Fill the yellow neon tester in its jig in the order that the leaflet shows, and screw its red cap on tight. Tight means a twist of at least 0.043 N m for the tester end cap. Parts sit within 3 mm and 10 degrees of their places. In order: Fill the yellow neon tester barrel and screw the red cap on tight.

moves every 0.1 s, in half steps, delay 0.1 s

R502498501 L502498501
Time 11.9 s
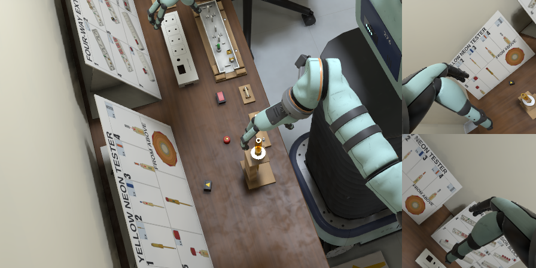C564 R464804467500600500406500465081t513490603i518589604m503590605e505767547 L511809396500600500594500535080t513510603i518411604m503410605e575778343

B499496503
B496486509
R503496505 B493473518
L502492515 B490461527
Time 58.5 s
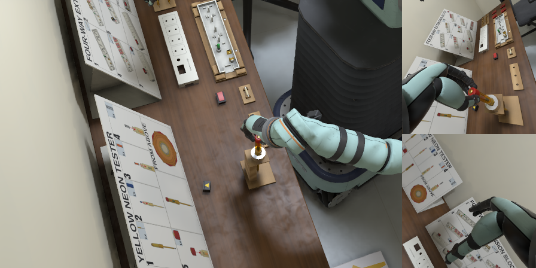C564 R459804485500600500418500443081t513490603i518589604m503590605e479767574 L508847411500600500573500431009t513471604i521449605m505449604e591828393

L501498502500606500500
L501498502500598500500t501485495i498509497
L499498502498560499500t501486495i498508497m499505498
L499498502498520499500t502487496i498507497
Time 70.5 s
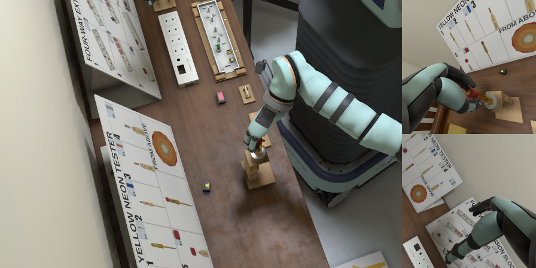C564 R459804485500600500418500443081t513490603i518589604m503590605e479767574 L507847412499600502550499586022t512478604i520443606m505443606e585814391

L502492501497464497500
hold
L504498501500500500500
hold
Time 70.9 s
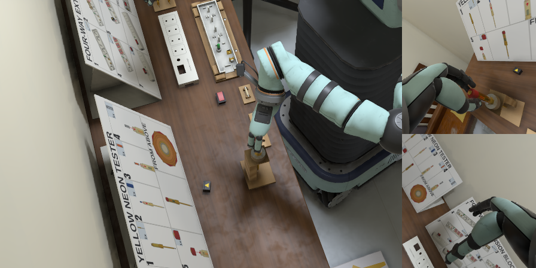C564 R459804486500600500418500443081t513490603i518589604m503590605e479767574 L507847412500600500526500597022t512478604i520443606m505443606e577805394

Li500501500m500501500
Lt500495501i500506500m500506500
Lt500495501
L502496501500502500500t500495500i500506500
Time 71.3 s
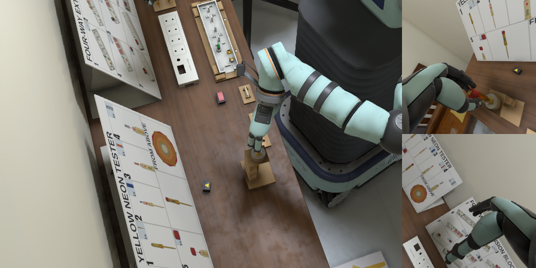C564 R459804485500600500418500443081t513490603i518589604m503590605e479767574 L507847412500600500526500596018t512476605i520446606m505446606e577805394

L502496501500504500500t500496499i500503499m500503499e500514500
L504496501500524500500t501490497i499505499m500505498e514534496
L504498501500554500500t501487496i499505498m500507497
L504498501500580500500t501488496
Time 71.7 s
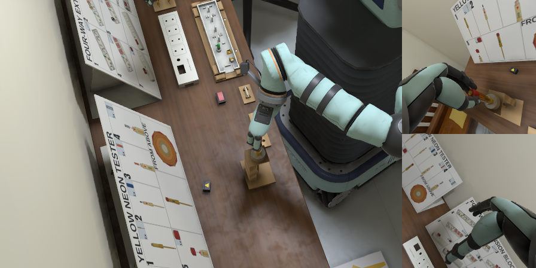C564 R458804486500600500418500443081t513490603i518589604m503590605e479767574 L507847412500600500540500592011t513473605i520449606m505449606e579808394

L504498501500598500500t501488496i499506498m500507497
L502498499501606502500t501489497
L502498499501610502500
L502496501499610502500i499506498e537540500
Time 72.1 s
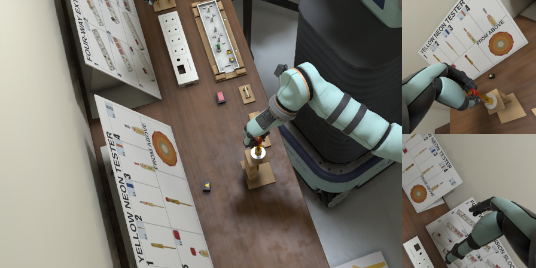C564 R459804485500600500418500443081t513490603i518589604m503590605e479767574 L508847412501600500591499541011t513473604i520450605m506449605e592821391

L500496500499610502500
L500498500502610501500t500490497i499505499m499506498
L499498502502610501500t500491497i499504499m499505498e465516513
L501496502502608501500
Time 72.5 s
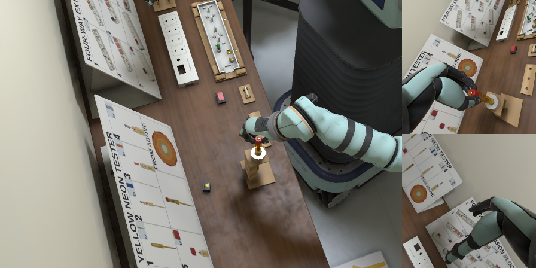C564 R459804485500600500418500443081t513490603i518589604m503590605e479767574 L508847411501600500592499460011t513473605i520450605m505449606e597827391

L501496502500608500500t499493498
L501496502500610500500i500503499m500504498
L501496504500610500500
L499496502498582501500
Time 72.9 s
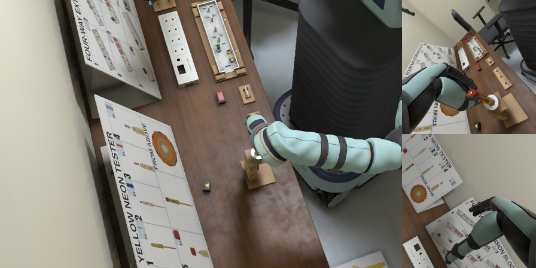C564 R459804485500600500418500443081t513490603i518589604m503590605e479767574 L508847411500600501533501406011t513473605i520450605m505449605e584826394

L499496502498536499500
hold
L504496501498500499500
hold
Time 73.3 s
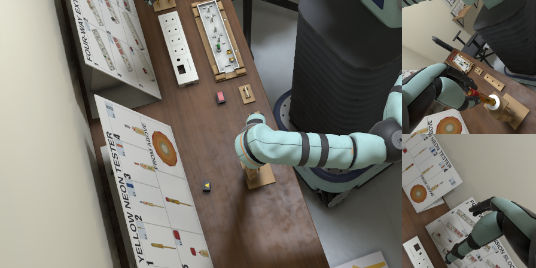C564 R459804485500600500418500443081t513490603i518589604m503590605e479767574 L507847412500600501507501400011t513473604i521450605m505449605e576821397

hold
L501498502500498500500t500493498
L501498502500492500500t500497500i500501500m500502500
L504496501500466500500t500501500i500499500m500499500e520520495
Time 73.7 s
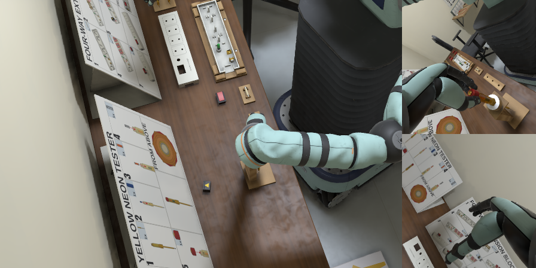C564 R459804485500600500418500443081t513490603i518589604m503590605e479767574 L507847412500600500509500400011t512473604i521450605m505449605e576821397

L504496501500438500500t500501500m500499500
L504498501500414500500t500502500i500498500m500498500
L504498501500398500500t500502500i500497500m500497500
L502496501500392500500t501505500i500494500m500495500
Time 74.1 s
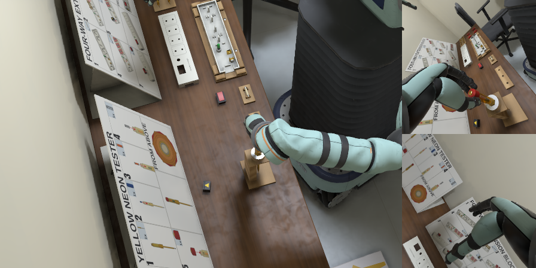C564 R459804485500600500418500443081t513490603i518589604m503590605e479767574 L507847411501600500557499418015t512476605i521448606m505447606e585826394

L502496501499392502500t501503500e556504487
L501498502499390502500
L501498504501392502500
L501496502499392502500i499500500e493476496
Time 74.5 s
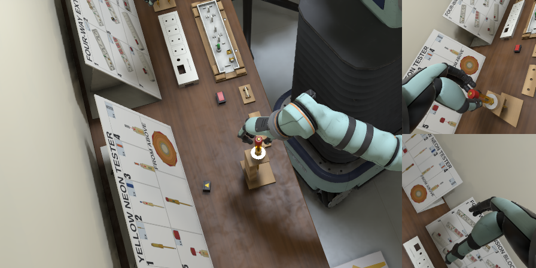C564 R459804485500600500418500443081t513490603i518589604m503590605e479767574 L508847411501600500599499487023t513479605i521443606m505443606e597826391

L501496502500392500500
L499496502500390500500
L499496502500390500500
L501496502498392499500
